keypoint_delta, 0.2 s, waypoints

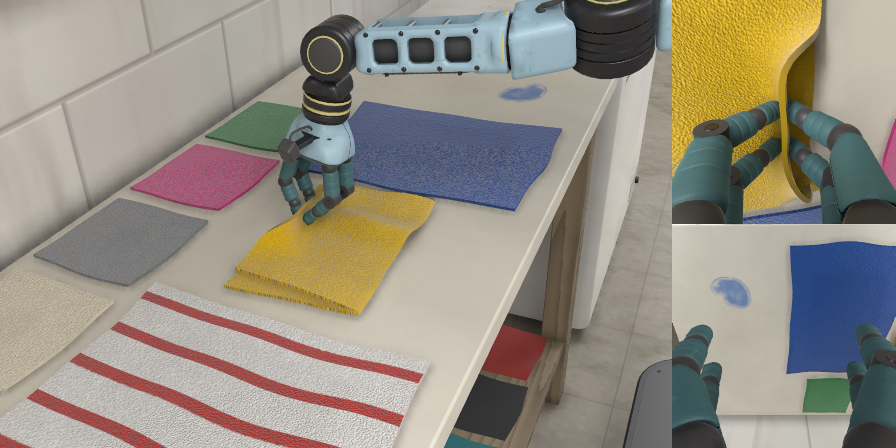R 253 257 1216, 0 100 0, -44 0 -90, 112, tips 19 -66 131, 19 66 131, -19 66 131, -19 -66 131. L -63 498 878, -20 98 1, -84 -18 51, 0, tips 19 5 132, 19 -8 130, -19 -8 131, -19 7 132. Camera 536, -3 51 86, 100 6 0

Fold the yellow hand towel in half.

R500500500500500500500500500 L499496507495498467495496466t500467474i500543463m500543461r500455457
